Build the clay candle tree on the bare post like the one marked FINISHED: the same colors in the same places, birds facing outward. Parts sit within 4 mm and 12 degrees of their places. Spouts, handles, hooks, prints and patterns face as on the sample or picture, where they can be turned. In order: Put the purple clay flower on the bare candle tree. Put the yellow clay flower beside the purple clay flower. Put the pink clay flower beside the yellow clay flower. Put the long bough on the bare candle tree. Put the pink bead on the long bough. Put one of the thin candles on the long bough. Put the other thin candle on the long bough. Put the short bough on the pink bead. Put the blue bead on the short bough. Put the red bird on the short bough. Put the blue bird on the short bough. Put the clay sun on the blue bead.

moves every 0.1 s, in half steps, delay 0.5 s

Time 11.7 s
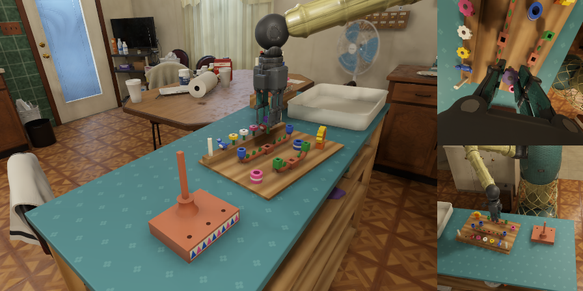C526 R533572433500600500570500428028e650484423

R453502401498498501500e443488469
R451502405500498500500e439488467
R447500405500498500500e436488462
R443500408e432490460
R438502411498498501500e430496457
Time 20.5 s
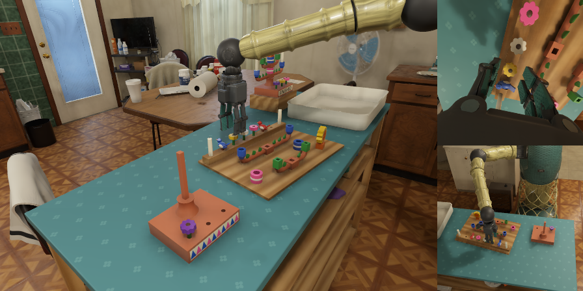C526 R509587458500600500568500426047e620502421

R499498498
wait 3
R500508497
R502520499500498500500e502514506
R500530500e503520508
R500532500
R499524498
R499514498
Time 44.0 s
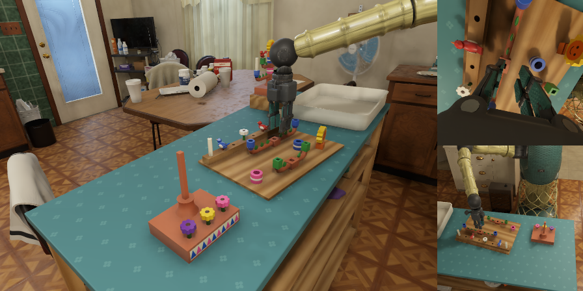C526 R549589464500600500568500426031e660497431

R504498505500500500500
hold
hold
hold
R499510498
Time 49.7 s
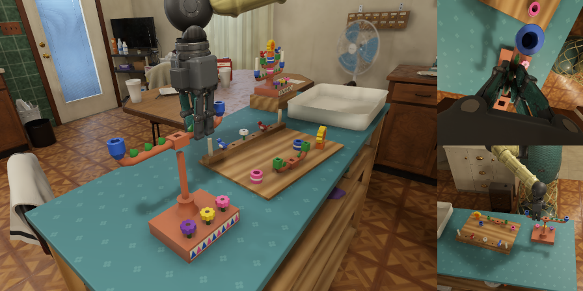C526 R487557384500600500573500432015e605476396

R500500500
hold
hold
R502498499
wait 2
R500502500
R500508500
R500510500
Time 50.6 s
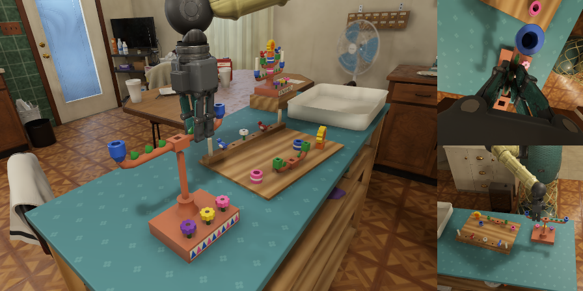C526 R487557384500600500573500432015e605477397

R502508499500498503500
R502508499
R502508499
R500508500
R499508498
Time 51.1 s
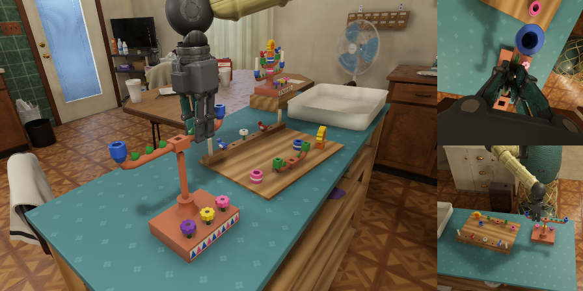C526 R488558384500600500573500432015e605477397

R499506498
hold
hold
hold
R502508499
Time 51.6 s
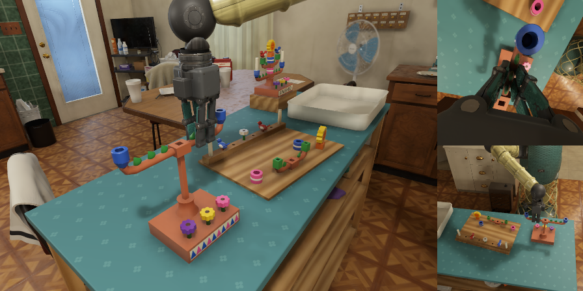C526 R488561384499600500574500433015e605478398

R502522499
R500536500e494518509
R500544500e493522510
R500548500e491520509
R500548500e490518507
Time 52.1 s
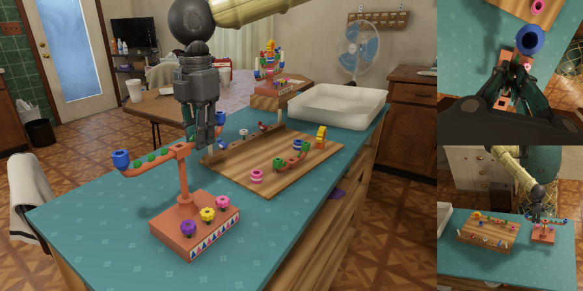C526 R488562384499600500574500433015e605478398

R502550499e490518507
R500548500e490520507
R500544500e490520507
R499540498e492518506
R500532497e494514505
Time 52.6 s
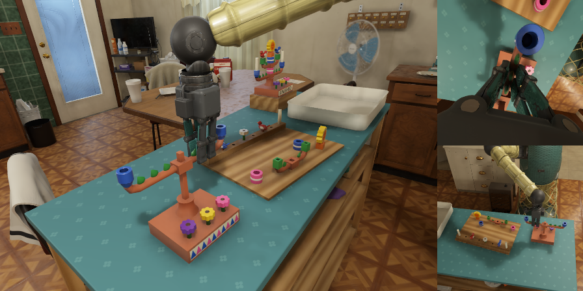C526 R488572384499600500574500433015e603482399

R502524499e495510504
R502516499e497508502
R500510500e497506502
Re498504501
hold
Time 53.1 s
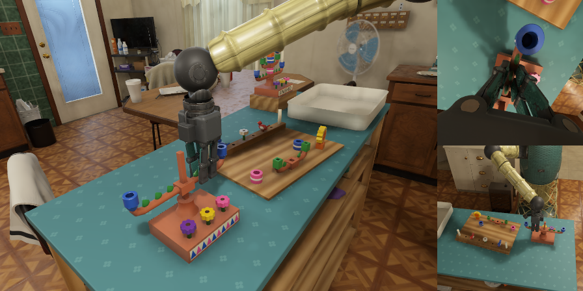C526 R488586384499600500574500433015e600487401

hold
hold
R502500499500500500513
hold
hold
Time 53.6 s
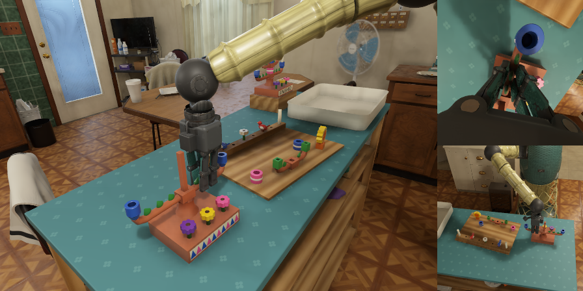C526 R488589384499600500574500433015e599489401

hold
R499498498
R499488498
R500474500
R503450500
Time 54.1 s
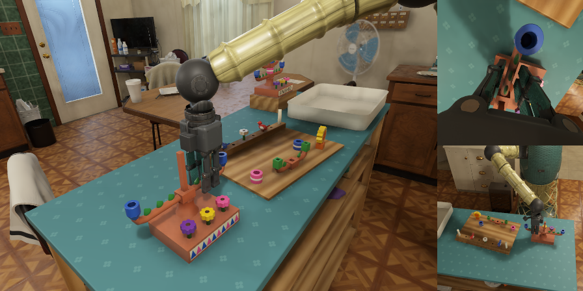C526 R488589384499600500574500433028e600489401

R508428504e522472499
R521412515e536466506
R536414526e551464513
R558438542e566470524
R574470555e577480535
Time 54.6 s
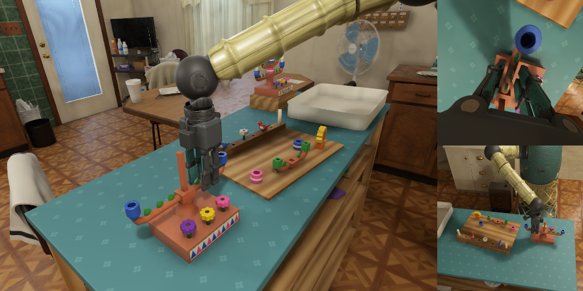C526 R488586384499600500574500433028e601486401

R582500562e580494543
R583522561500500497522e576504544
R577546555e565514542
R568560550e555520539
R553576539e536528533
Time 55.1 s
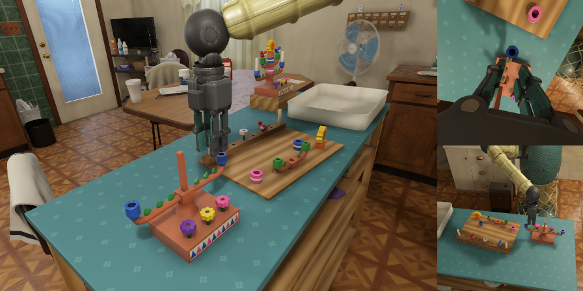C526 R498566391499600500574501433028e616478406

R537584527e516532525
R518578514e500530517
R508564504e493524510
R502542499e491516504
R500524500e492510503
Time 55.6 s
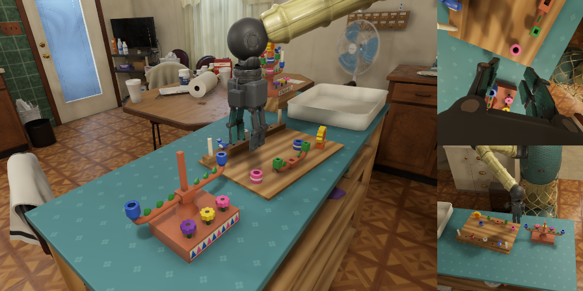C526 R517575405500600500574500433050e631480415

R500510500
hold
hold
hold
R499500498
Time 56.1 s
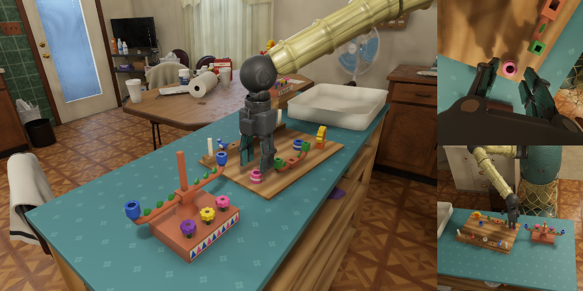C526 R522594409500600500574500433050e632488419

hold
R499500498
R499500498
hold
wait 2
R500510500
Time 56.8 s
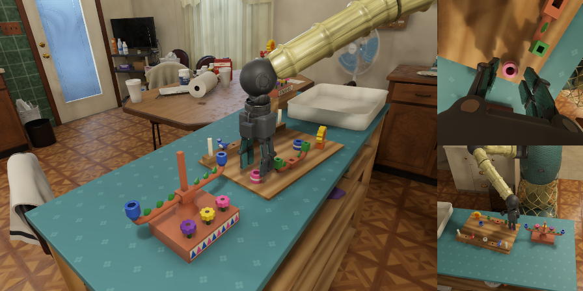C526 R522595409500600500574500433050e631488419

R500522500
R500532500
R500534500
R500526497
R500516497
R499506498
R500502500
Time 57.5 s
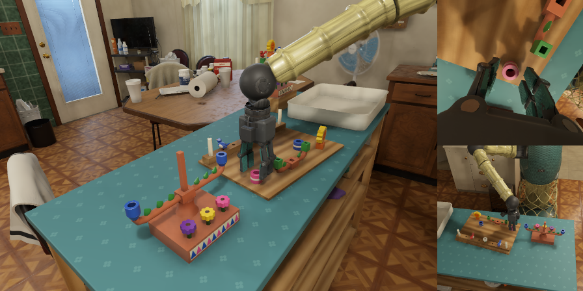C526 R522598409500600500574500433050e630489419

hold
R500500500500500500477
hold
hold
hold
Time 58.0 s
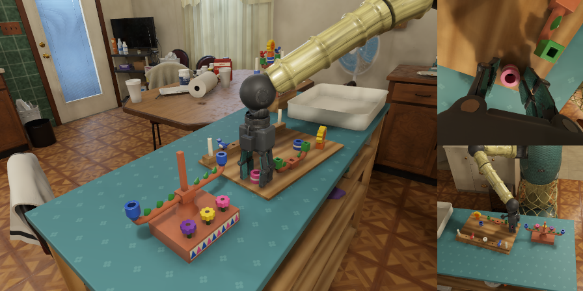C526 R522603409500600500574500433050e629491420

hold
R499498498500500500495
hold
hold
hold
hold
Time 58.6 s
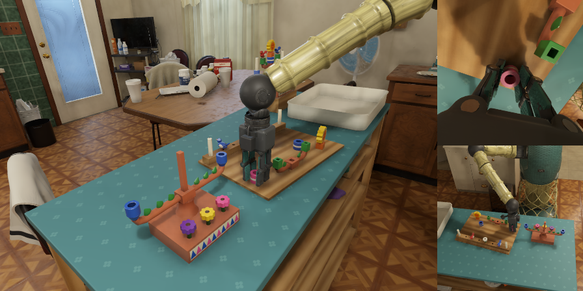C526 R522603409500600500574500433031e629491420

R502500499
R503498500
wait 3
R499490498
R499476498e510494500
R499452498e516486498
R498432497e517476493
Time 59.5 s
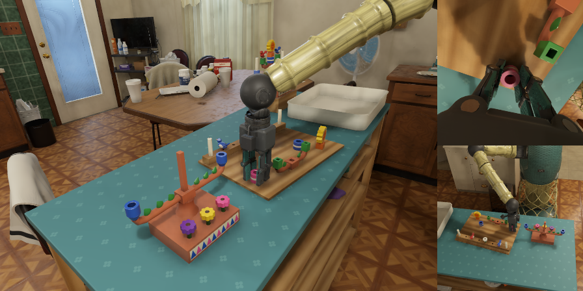C526 R522603409500600500574500433030e629491420

R490414490e512466486
R484404485e506462481
R474402477e495462476
R466406470e485464472
R456414463e474468467
R448418456e463472463
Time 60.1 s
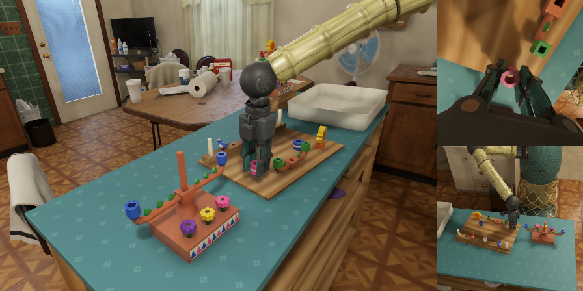C526 R522591409500600500574500433030e632486418

R442428451e454476460
R437438447e447478457
R432448443e440484454
R427454439e436490452
R424462439e432496450
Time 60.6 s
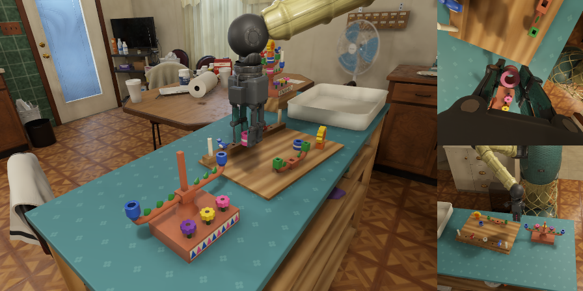C526 R513566401500600500574500433030e627477410

R424472436e431500449
R427488439e432506450
R433502445e437512457
R452524461e453518472
R474538477
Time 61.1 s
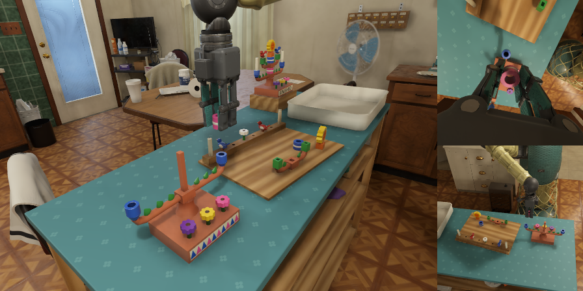C526 R497552388500600500574500433030e614473400

R491534491
R499522498
R500510500
hold
hold
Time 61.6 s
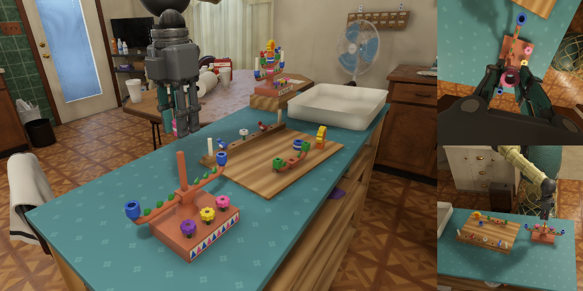C526 R479551374501600500574500433030e596475388

hold
R502500499
R500504500
R501506502
R501506502
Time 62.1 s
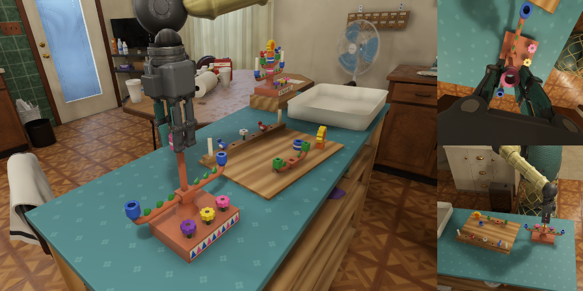C526 R477556372500600500574500433030e594477388

R503506500
R503506500
R500508500
R499508498
R499510498
R500508500
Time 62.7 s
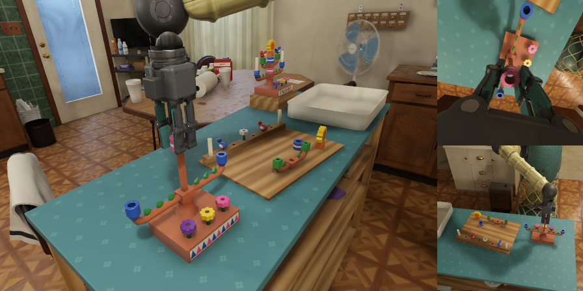C526 R477558373500600500574500433030e595478389

R500506500
hold
hold
hold
R500510500
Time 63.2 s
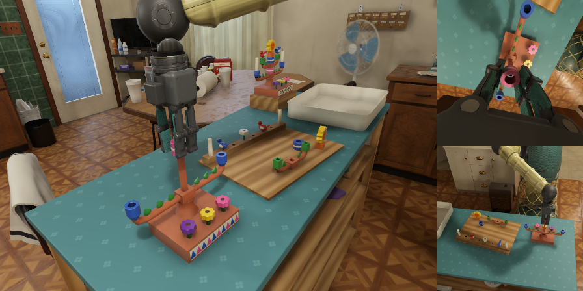C526 R478560373500600500574500433030e594478389

R500524500
R500538500e494516509
R500546500e493520510
R500550500e491520509
R502548499e493520507
R502546499
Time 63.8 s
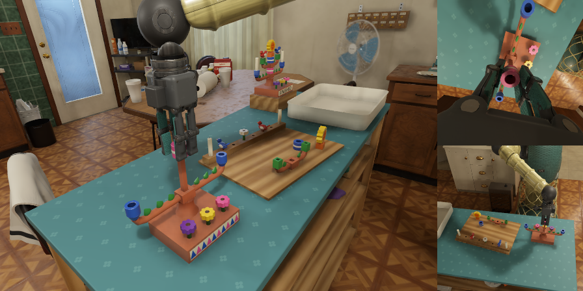C526 R478562373500600500574500433030e594479389

R500542500
R499532498
R499526498
R500518500
R500510500
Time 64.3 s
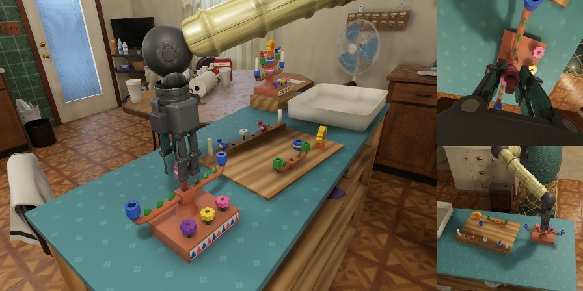C526 R478576373500600500574500433030e592485391

R502504499
hold
hold
hold
R500498500500500500517
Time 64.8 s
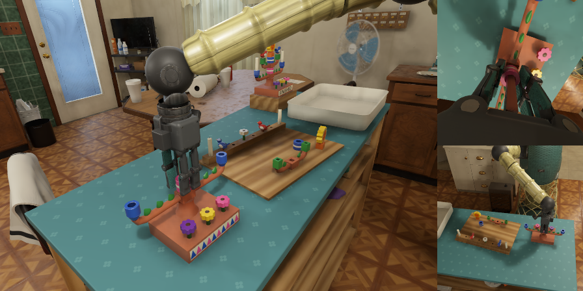C526 R477582373500600500574500433030e590487392

hold
hold
R500500500
R500498500
R500490500
R500474497
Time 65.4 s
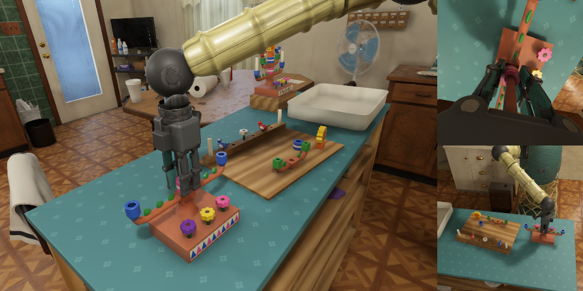C526 R478583373500600500574500433034e590487392

R500450497e512482499
R502426499e516474496
R501406509e520468493
R505400521e524466495
R508406546e528472505
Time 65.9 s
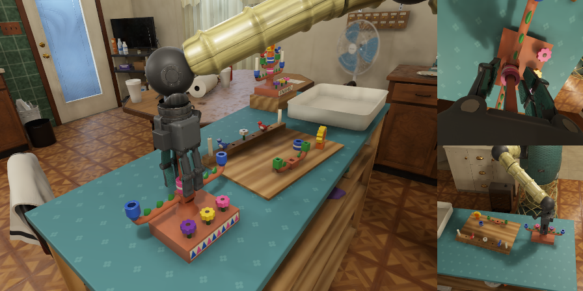C526 R478582373500600500574500433048e590487392

R512420568500502500500e528484512
R514442588500504500500e528496522
R516462597500504500483e526504526
R518482603500506500500e521512529
R517494606502506499500e518518529
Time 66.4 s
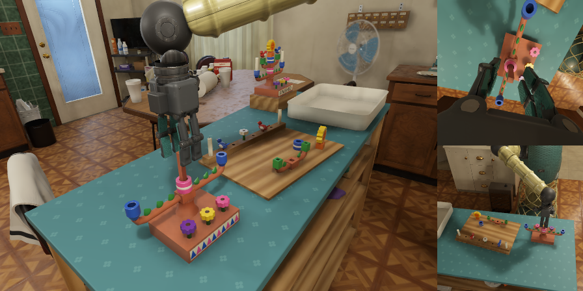C526 R478562375500600500574500433047e595479391

R518504608502506499500e515522528
R518514608e514526529
R518526603501504502500e509530530
R515538600501506502500e508534529
R514556588500506500500e503540528
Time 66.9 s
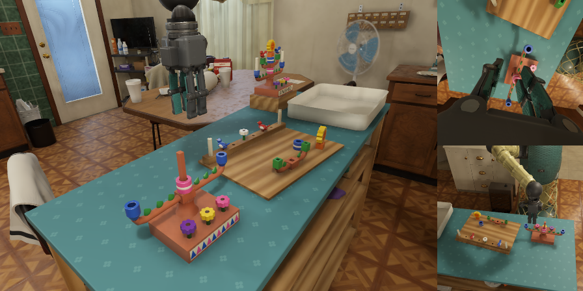C526 R482548398500600500572500430030e602479396

R512572575e500544527
R508584556e499544526
R507590537503500500500e498542521
R504580519e497534517
R503564508e499526513
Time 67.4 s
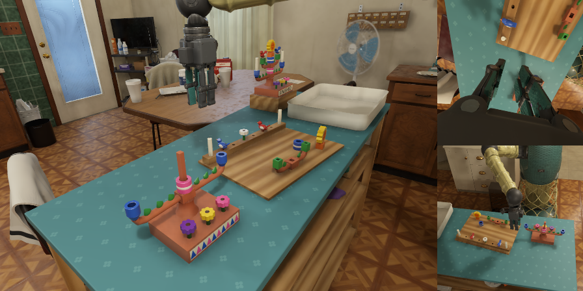C526 R487553427500600500568500427030e605486404

R500542500
R499524498
R499510498
hold
hold
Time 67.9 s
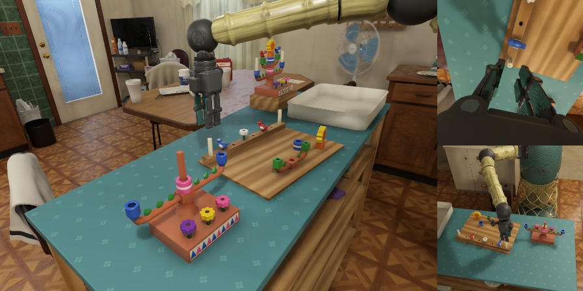C526 R490574440500600500567500426030e605498411

hold
R502508499
R502520499
R500536500
R497546500
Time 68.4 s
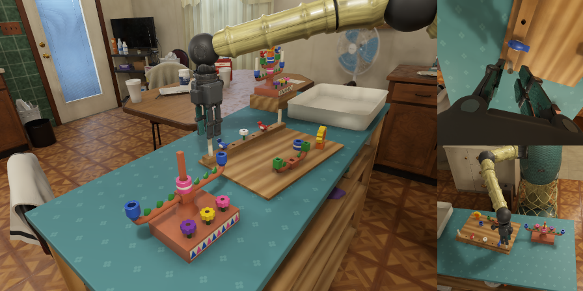C526 R490581441500600500567500426030e604500412

R499544498
R502534499
R502522499
R500514500
R499506498
hold
